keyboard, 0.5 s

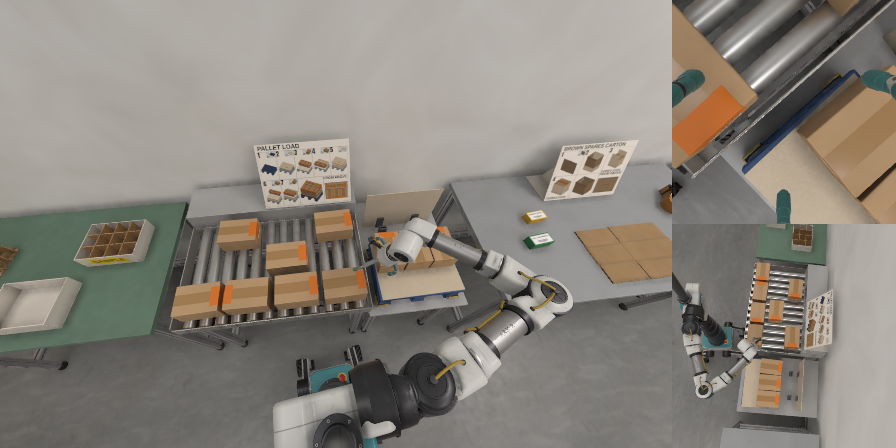R 148 932 420, -21 94 27, 89 7 45, 157, tips 0 -85 200, 73 42 200, -74 42 200. Base. Head -12 57. Camera 1066, 0 84 54, 100 0 0

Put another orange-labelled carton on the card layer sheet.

> a65 r20 s52 k3 q29 j3 x1
